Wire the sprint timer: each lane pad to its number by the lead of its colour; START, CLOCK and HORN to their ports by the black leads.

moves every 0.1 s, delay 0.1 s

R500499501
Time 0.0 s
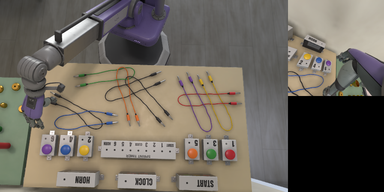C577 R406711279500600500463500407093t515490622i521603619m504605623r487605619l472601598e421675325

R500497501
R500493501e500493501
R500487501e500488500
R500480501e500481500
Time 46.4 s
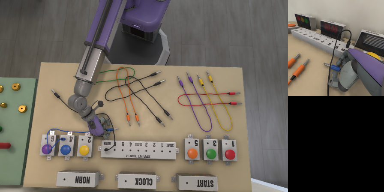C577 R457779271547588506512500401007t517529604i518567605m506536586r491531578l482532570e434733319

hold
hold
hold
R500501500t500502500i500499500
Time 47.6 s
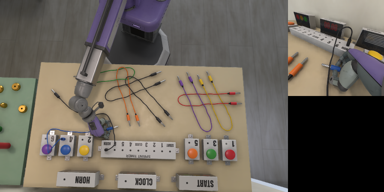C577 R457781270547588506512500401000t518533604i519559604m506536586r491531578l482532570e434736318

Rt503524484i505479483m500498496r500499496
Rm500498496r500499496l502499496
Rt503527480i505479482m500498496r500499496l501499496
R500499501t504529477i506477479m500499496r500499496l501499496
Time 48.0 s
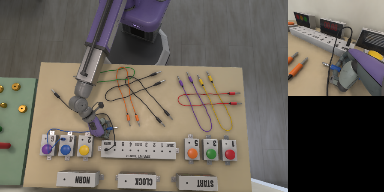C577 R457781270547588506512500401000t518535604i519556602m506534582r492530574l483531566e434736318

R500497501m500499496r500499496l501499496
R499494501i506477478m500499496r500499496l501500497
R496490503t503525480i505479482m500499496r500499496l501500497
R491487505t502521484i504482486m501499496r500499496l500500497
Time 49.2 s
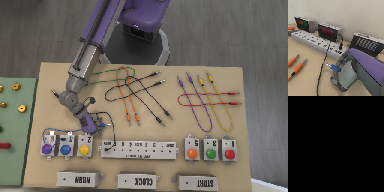C577 R449771273547588506512500401000t518535605i519558603m507531570r492528564l483531556e428727321

R500498501500500501500
R504493501499500505500
R509486502498501511500
R516477503498501517500
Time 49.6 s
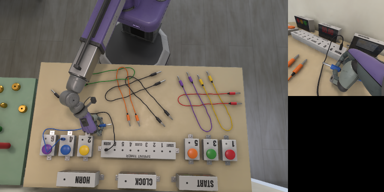C577 R450770273543590505512500401000t518535605i519558603m507531570r492528564l483531556e429726321

R521471503498501522500
R527468502497501527500t501515489i503485489m500501500r500501499l501500501
R530469500497501530500t501518487i504483487
R531471496497501531500t502520484i505481484
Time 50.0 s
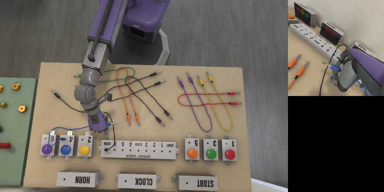C577 R458759273513599501511500401000t518535605i519558603m507532570r492528564l483531556e446713324

R531475492497501530500t503523482i505479482
R530480486497501531500t504525480i506477480
R528484480496501531500
R525490474496501531500t503521484i505481485m500500499
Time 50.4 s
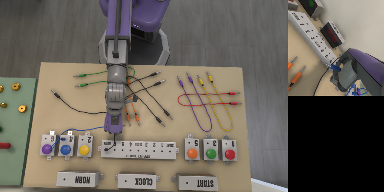C577 R469750269471596497509500400000t518536605i519557603m507532570r493529564l483531556e473704324

R522495470497501531500t502523482i505479483
R520500467497501531500t503525479i506477480
R518505467497501531500t503527476i506476477
R515511470497501530500m500500501
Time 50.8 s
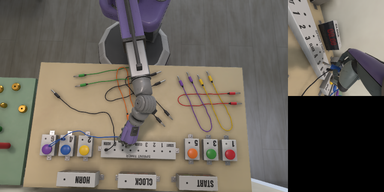C577 R477748257435576494508499400000t518536605i519557603m507532569r493529564l483531556e496708313

R512515473497501529500
R509516480497500525500
R506515486497500520500t503525478i506477478
R504513491498500513500t503523481i505478481
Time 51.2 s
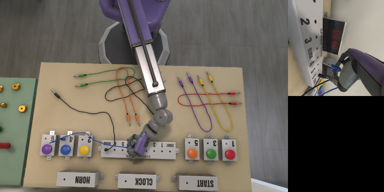C577 R481753246412546492507498400000t518536605i519557603m507532570r493529564l483531556e513724303

R502510493499500508500t502519485i504481485m500500499r499500498l500500499
R501505496t501515488i503485489m500499498r499499497
Rt501512490i503487491m500500499r499500498
R500499501l501500501
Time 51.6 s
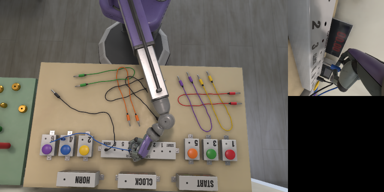C577 R482756244408537492507497400000t518536605i519558603m507532569r492528562l483531555e517732299

hold
hold
hold
Rt500512492i503486491m500500501r500501500l500500502
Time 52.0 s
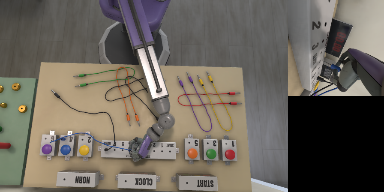C577 R482756244408537492507497400000t519536604i519558603m507532569r492528563l483531555e517732299

hold
hold
R499500501501500501500
R499501501502500503500
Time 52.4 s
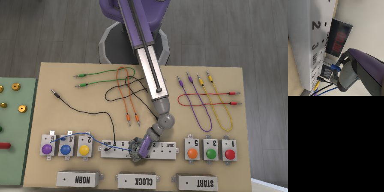C577 R482756244408537492508497400000t519536604i519558603m507532570r492529564l482531556e517732299

R499502501502500504500
R500502502502500503500
R500503502
R499503501
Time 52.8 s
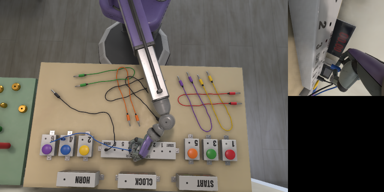C577 R482758244406533493508501400000t519536604i519558603m507532570r492529564l482531556e517734299

R499503500
R499503501
R500503501
R500503501
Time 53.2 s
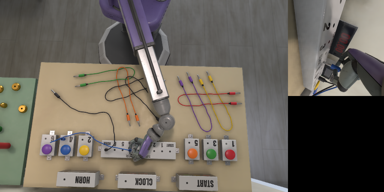C577 R482759244406533493508501400000t519536604i519558603m507532570r492529564l482531556e517735299

R499502501t500514491i503484489r500500499l501500501
Rt500517489i504482487
Rt501520486i505480484
R500499501t502522483i505478481
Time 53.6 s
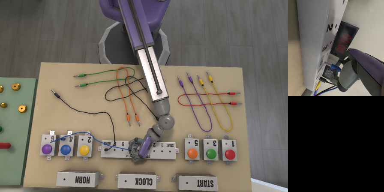C577 R481760244406533493508501400000t518536605i519558603m507532570r492529564l483531556e517736299

Rt502525481i506477479
Rt503527478i507475476
hold
hold
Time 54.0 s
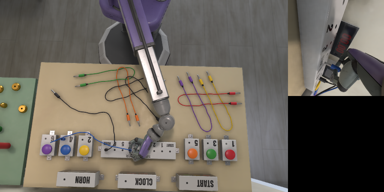C577 R482760244406533493508501400000t518536605i519557603m507532570r492529564l483531556e517736299

R499501501t502525479i506477478
R499503501t501522483i505479482m500500499r500499498l501500499
R499506501t501517487i504482486m500499498r500499497l501500498
R499507501t500515489i503484488m500500499
R499509501t501518487i504482486r499500499l500500501
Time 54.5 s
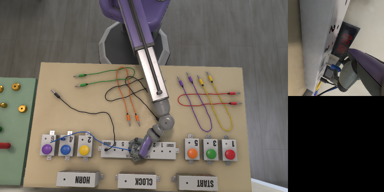C577 R482762244406533493508500400000t518536605i519558603m507532569r492528563l483531555e517738299

R498509501t502521484i505479483m500501501
R498508501t502523481i505478480r499501501
R498510501t503525479i506476478l501500502
R498511501t504526478i506475477
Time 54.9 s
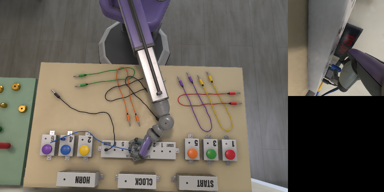C577 R481764244406534493508500400000t517536605i519558603m507532569r492529563l482531555e517740299

R499509501
R499507501r500500499
R499507501
hold
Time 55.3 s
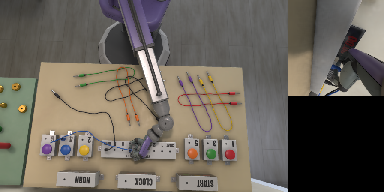C577 R482767244406534493507500400000t517537605i519558602m507532569r492529564l483531556e517742298

R498506501501500501500
Rt506527477i506476479
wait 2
R498502501t503516490i503486491
R499499501t501500500i501500500r499500500l499500500
